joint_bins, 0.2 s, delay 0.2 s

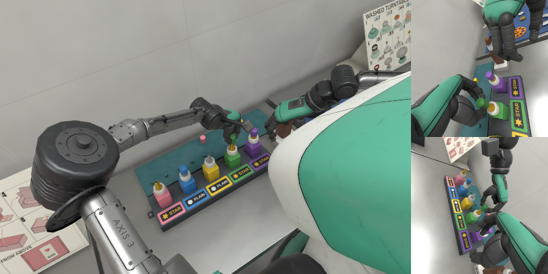R joints 112 89 -111 138 85 -51 5, 370 -203 215, 0 0 -100, 71 70 0, 41, tips 14 19 124, 24 75 125, 7 75 126, -10 41 66, -21 40 59. L joints 118 14 -125 96 99 -25 21, 480 -92 181, -1 -1 -100, -52 85 -1, 15, tips 15 -33 124, 24 -63 125, 7 -62 125, -10 -43 56, -22 -42 51. Torso joints 285. Base. Camera 45 194 776, 61 -27 -74, -50 -86 -10

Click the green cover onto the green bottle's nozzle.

128 128 128 128 128 128 128 108 128 128 128 128 128 128 128 128 128 128 128 128 128 128 128 125 127 125 127 123 131 132 0 128 128 128 128 128 128 128 128 128 128 128 128 128 128 128 128 128 128 128
